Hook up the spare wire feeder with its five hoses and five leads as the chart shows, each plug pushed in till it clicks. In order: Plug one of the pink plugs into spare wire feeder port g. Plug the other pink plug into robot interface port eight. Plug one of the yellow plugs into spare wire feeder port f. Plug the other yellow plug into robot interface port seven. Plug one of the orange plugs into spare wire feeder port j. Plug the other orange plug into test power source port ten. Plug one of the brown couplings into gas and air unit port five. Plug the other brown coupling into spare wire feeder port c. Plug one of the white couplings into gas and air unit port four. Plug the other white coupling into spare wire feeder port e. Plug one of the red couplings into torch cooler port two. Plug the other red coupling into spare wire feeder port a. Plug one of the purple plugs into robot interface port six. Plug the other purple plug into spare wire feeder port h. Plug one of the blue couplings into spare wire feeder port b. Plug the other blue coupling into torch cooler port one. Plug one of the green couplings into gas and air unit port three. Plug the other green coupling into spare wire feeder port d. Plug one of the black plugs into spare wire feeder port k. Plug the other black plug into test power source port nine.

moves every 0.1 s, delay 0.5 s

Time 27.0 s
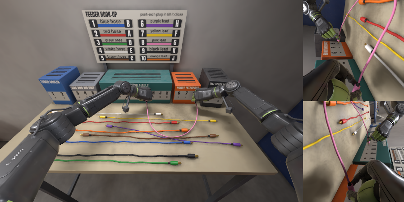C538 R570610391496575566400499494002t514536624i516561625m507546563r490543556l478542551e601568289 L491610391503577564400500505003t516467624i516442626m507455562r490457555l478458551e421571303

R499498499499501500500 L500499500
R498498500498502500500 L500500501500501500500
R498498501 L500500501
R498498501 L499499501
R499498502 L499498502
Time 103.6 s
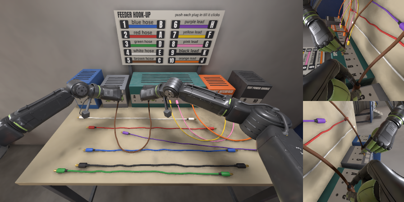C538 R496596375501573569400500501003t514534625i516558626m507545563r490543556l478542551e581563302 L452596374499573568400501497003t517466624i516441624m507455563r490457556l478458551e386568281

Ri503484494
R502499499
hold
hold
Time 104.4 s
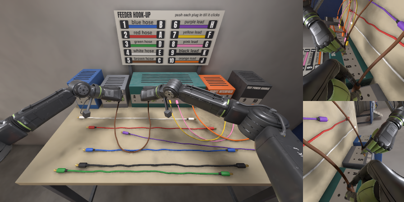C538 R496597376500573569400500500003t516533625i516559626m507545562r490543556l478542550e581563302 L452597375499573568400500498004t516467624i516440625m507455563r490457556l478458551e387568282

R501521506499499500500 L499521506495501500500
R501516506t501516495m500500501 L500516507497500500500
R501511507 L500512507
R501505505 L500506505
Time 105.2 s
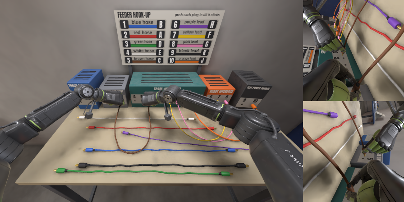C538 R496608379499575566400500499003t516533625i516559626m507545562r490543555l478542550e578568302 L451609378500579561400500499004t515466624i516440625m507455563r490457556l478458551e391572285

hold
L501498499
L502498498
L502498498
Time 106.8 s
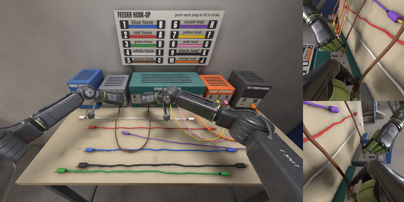C538 R495610381500575567400500500003t516533625i516559626m507545563r490543555l478542550e576569303 L451610380499579562400500498004t515466624i516440625m507455563r490457556l478458551e393573287

Rt500521493i503480492 Lt500485495i502515494
Rt501523492i504477491 Lt501482493i503517493
R502499500501500500500t502529488i506472487 L501499500501500500500t501476490i504522490
R503499500503498500500t502534484i506466482 L500499500505502501500t502471487i505528487
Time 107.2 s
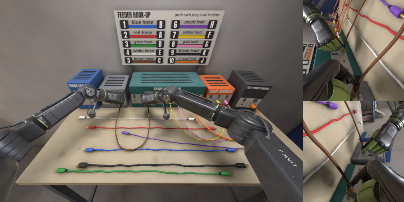C538 R496610383500574567400499500003t516533625i516559626m507545563r490543555l478542550e575570303 L451611383499578562400500498004t515466624i516440625m507455563r490457556l478458551e394574288

R503499500505496499500t503536482i506465480 L498500499509504501500t502470486i504530485
R504499503506496499500 L499501501510505501500i503530484
R504499506505497500500e501499500 L500500505508504500500t504470486
R504499508 L500499509505502500500e504501503
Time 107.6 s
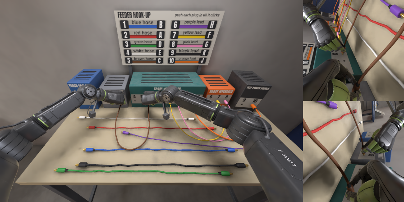C538 R496610384500574567400499500003t516534625i517558626m507545563r490543555l478542550e574570303 L451610383499578562400500498003t515466624i517441624m507455563r490457556l478458551e395574288

R503498509 L501499510
R503498511 L500498512
R503499513 L500499513
R503499511 L500499511
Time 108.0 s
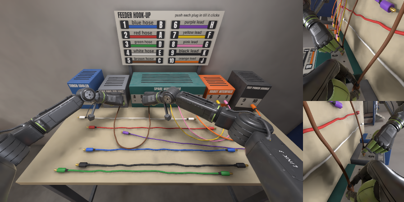C538 R496610385497570572400501495002t516534625i516558626m507545563r490543555l478542550e576571303 L450611384502571571400499503002t514465623i517441625m507455563r490457556l478458551e393576286

hold
Rt501535483i507464480
hold
L499499508
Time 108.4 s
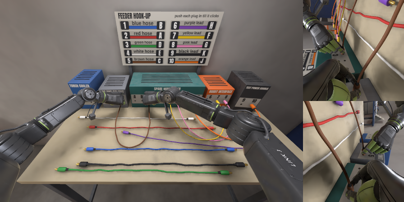C538 R496610388496569572400500494002t517535624i516559626m507545563r490543555l478542550e574570305 L451611387503569572400499504002t516465623i517441625m507455563r490457556l478458551e395576289

R504499509
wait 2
R502499503t500527489i505472487 L500499503t501477490i503523489
R500499498t499509497i501490497 L502499499t500492497i501508497
R500498498t500499500i500501500 L502499498t500501500i499499500
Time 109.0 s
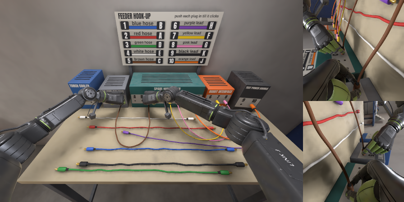C538 R496610388496569572400500494002t517535624i516559626m507545563r490543555l478542550e573570305 L451611388503569572400499505002t517465623i517441625m507455563r490457556l478458551e395576290

R500497498t501498500i500503500 L502498498t500503500i499497500
R501489496t501496500i500505500 L501490496t500504500i500496500
R501479492t499493499i499509499m500498503r500498504l500498504 L501479492501499500500i500497500
R501468483501504500500t498494499i499506499m500499503l501497504 L502468483501496500500t499503500m500500501r500500501l500500501
R502464475500509500500t498497500m499499507r500498507l500499504 L501465476500492500500i499498500m500501505r500500503l500502504
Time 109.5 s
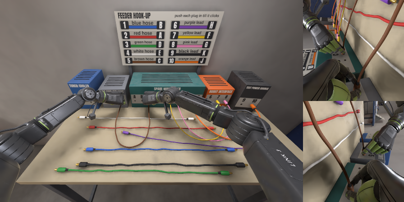C538 R496610387496569572400500495003t516534625i516559626m507545563r490543555l478542550e574570304 L451611386502569572400499504003t518465623i518440625m507455563r490457556l478458551e394576288

R511468473500516501500t499500500m499500506r500500504l500500502 L500471475499485500500t498502501i498498501m500502507r500503505l500501503
R522477478500522501500i500499500m500500502r500500502l500500502 L498480479499479500500m499501507r500502506l501502505
R532489487499525501500m500499503r500500502 L497489486500476499500i499499500m499500506r500501503l500500503
R537497494499525501500m500499503r500500502l500500502 L495496492500475499500t500501500m500500502r500500502l500500503
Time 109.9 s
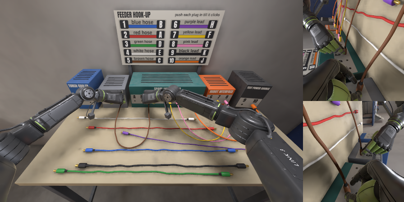C538 R496606385496569572400500495010t517529624i516564626m507544564r490542556l478542551e576568302 L451607384502568573400499503009t517470623i517436625m507455563r490457556l478458551e392574285

R540501497499525501500m500501504r500500502 L494500495500475499500t500501500m500500502r500500502l500500502
R540501497500526501500m500501502r500500502l501500502 L494500496500475499500m500499502
R540501497500525500500e506500497 L493501496500475499500r500500502e510503510
R540501498499525500500m500500501 L493501497500475499500r500500502l501500501e513505512
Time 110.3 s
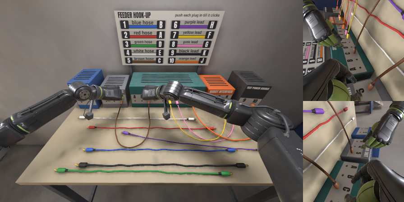C538 R501594375512568572401500516014t516526624i515568625m506543570r490541562l478540556e584563302 L450595375487569571401499483012t516472624i515434626m507457570r490460561l478460555e386568281

R540501499499525500500l500500501 L493502498500475500500r500500502e516506514
R540502500499525501500l500499501 L494504498500476500500
R541502501499525500500 L493503499500476500500l500501501
R541501502499525500500 L492504499500475500500
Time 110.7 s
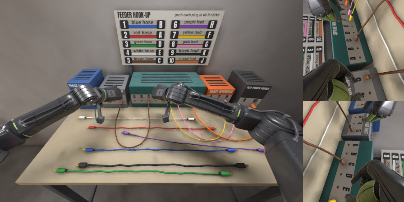C538 R518594373536569562414499551014t516526624i515567625m506543573r490541565l478540558e588566299 L446595372464569562414500449013t515473624i515433625m506457573r490460564l478460558e387570282

R540501502500525500500 L493504499499475500500
R540501502500525500500 L493505499499476499500
R540501503499525500500e497497502 L492504500500476500500
R539500503499524500500 L491504500500477500500
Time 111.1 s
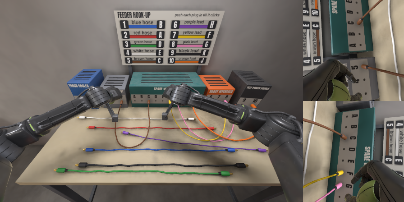C538 R535594372556570544438499579014t516526624i515567625m506543574r490541566l478539559e590565298 L442596371444570545437500422014t515473624i515433625m506456574r490460566l479460559e393572287

R533500502500520500500 L493503500500481500500
R524500501500514500500 L495502499500486500500
R512499500500507500500 L498500499500493500500
L499499499500498500500
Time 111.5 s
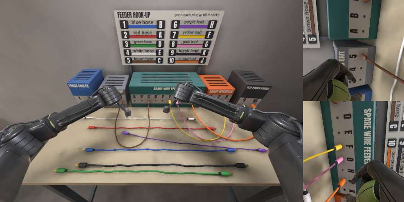C538 R553595372568571521471500596014t516526624i515567625m506543574r490541566l478539559e590566297 L438599370433571522469500405014t515473624i515433625m506456574r490460566l479461560e401574293

hold
R500499499
hold
hold
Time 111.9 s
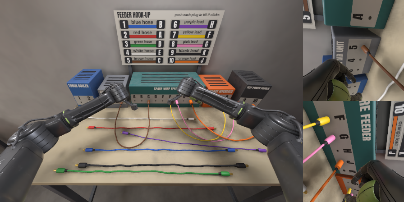C538 R567596373570571499500500600014t516526624i515567625m506543574r490541566l478539559e589565298 L435601370429571502497500400014t515473624i515433625m506456574r490460566l479461560e409575297

hold
L499500499
R500499499
hold
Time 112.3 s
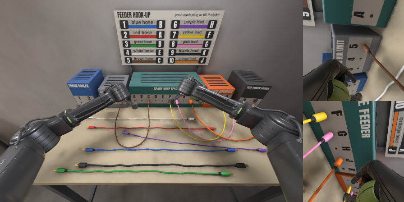C538 R568596373570571498502500600014t516526624i515567625m506543574r490541566l478539559e589565298 L435601370429571501499500400014t515473624i515433625m506456574r490460566l479461560e410575298

hold
B499503500
B496514500
B492528500
B488541500
B485549501
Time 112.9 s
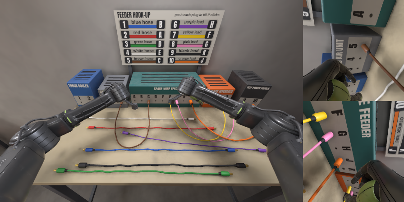C538 R569596373570571498502500600014t516526624i515567625m506543574r490541566l478539559e589565298 L434601370429571501499500400014t515473624i515433625m506456574r490460566l479461560e409575297

B483554500
B483553500
B486547500
R504501500 L504498500 B489538500
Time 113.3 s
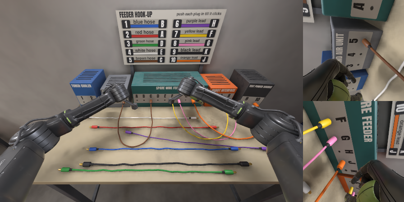C538 R567597373570572498502501600014t516526624i515567625m506543574r490541566l478539559e589565298 L433601369429570501499500400014t515473624i515433625m506456574r490460566l479461560e409575297

B493525500
B497511500
hold
hold
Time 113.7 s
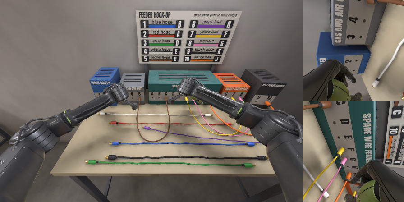C538 R569596373571571499502500600014t516526624i515567625m506543574r490541566l478539559e593565299 L435601370430571501499500400014t515473624i515433625m506456574r490460566l479461560e413575299

hold
hold
hold
hold
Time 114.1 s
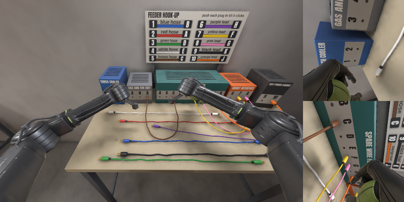C538 R570596373571571498502500600014t516526624i515567625m506543574r490541566l478539559e591565298 L435601370430571501499500400014t515473624i515433625m506456574r490460566l479461560e412575298

hold
hold
L501507503
L501517508
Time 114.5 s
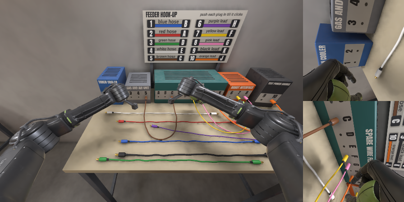C538 R568596373570571498502500600014t516526624i515567625m506543574r490541566l478539559e589565298 L434601370429571501499500400014t515473624i515433625m506456574r490460566l479461560e409575297

L501527513
L501531515500501500500
L501532513
L501530509
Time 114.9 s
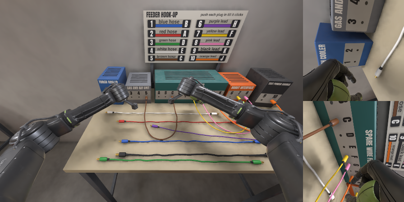C538 R568596373570571498502500600014t516526624i515567625m506543574r490541566l478539559e589565298 L434601370429571501499500400014t515473624i515433625m506456574r490460566l479461560e409575297

L500526504501501500500
L500520501
L500511499
L500505499
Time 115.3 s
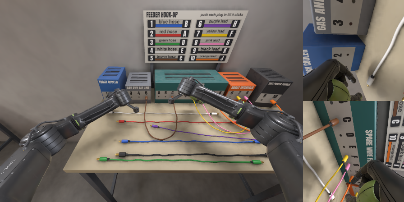C538 R568596373570571498502500600014t516526624i515567625m506543574r490541566l478539559e589565298 L435613376429571500499499400014t515473624i515433625m506456574r490460566l479461560e413579298

hold
hold
hold
L498500499t501495500i500504500
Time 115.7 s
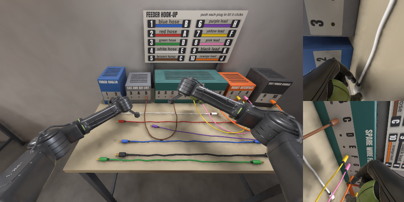C538 R568596373570571498502500600014t516526624i515567625m506543574r490541566l478539559e589565298 L435624378429571501498500400014t515473624i515433625m506456574r490460566l479461560e416584297

hold
L498499498i500504500
Lt501496500i501505500
Lt501496500
R499499499 L499499499t501496500i501505500
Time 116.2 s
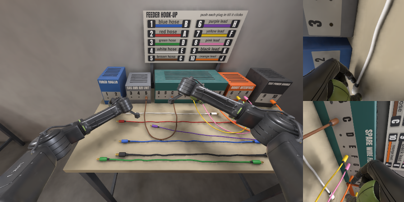C538 R568596373570571498502500600014t516526624i515567625m506543574r490541566l478539559e589565298 L435624378429571502498500400014t514473624i515433625m506456574r490460566l479461560e416584297

R496501499 L498494499t500498500i500506500
R492503500 L495489499t501491497i501511496m500500499r500500499l500500499
R488505500 L481486499500502500500t502481493i503519492m500500497r500500497l501500497e483491496
R486507501 L466486498500505500500t502482494i503515494e470489490
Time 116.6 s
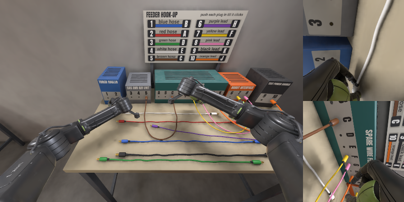C538 R568596373570571498502500600014t516526624i515567625m506543574r490541566l478539559e589565298 L435624378429571502498500400006t514468624i515438626m506456574r490460566l479461560e416584297

R485508501 L457485498500506500500t501485495i502512496m500500497r500500497l501499497
R484507501 L457486498500506500500t501487496i502511496m500500497r500500497l501499497
R485508501 L458488498500506500500m500500497r500500497
R486509501 L458488498500506500500m500500497r500500497l500500498
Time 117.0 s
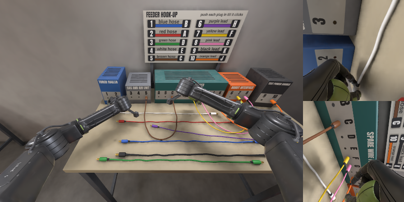C538 R566597373570571498502500600014t516526624i515567625m506543574r490541566l478539559e588566298 L433621378429571502497500400004t515467624i516441625m506456574r490460566l479461559e415584297

R486508501 L458487497500506500500m500500497r500500497l500500498
R487507501 L459487497500506500500
R489506501 L467489498500505500500m500500497r500499498l500499498
R493504500 L477492499501503500500
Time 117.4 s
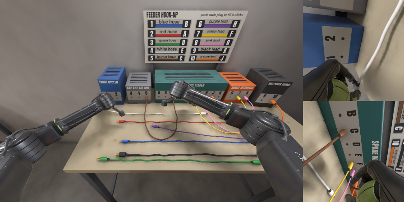C538 R560601374570571498502500600014t516526624i515567625m506543574r490541566l478539559e583568300 L416616378430571508489500401003t515466624i516440625m506456570r490460561l479460555e401580291

R497502499501500500500 L489495499501502500500m500500497
R500500499 Lm500499498r499499499l500499499
R501499499500500500500
hold
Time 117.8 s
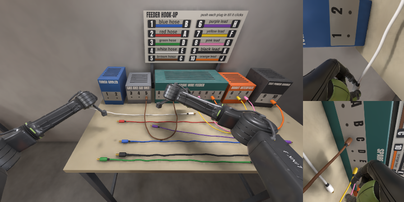C538 R554605375570571498502501600014t516526624i515567625m506543574r490541566l478539559e578570302 L398612377431571514480500402003t515466624i516440625m506456566r490460558l479460553e389576282

Lr500499499
hold
hold
hold
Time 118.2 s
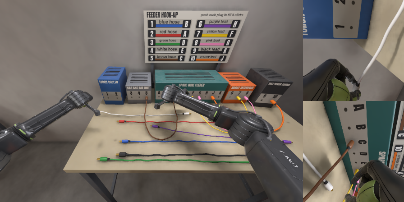C538 R552606376571571499502500600014t516526624i515567625m506543574r490541566l478539559e576570302 L394610378431571516478500403004t515466624i516440625m507455563r490459557l478459551e386574279

hold
R502508497500498500500
R503519496500497500500
R503529495500496500500
R503531496501496500500
R502528497e501512496
R501521499500499500500e498507498 L501498498
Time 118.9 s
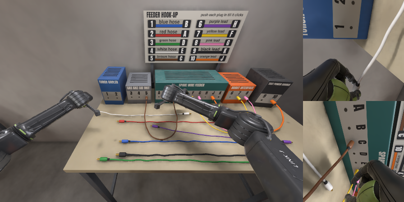C538 R552606376571571499502500600014t516526624i515567625m506543574r490541566l478539559e575570303 L394611378431571516478500403004t515466624i516440625m507455563r490458556l478458551e386574279

R500513499
R500506499 L501498499
R501502499
hold
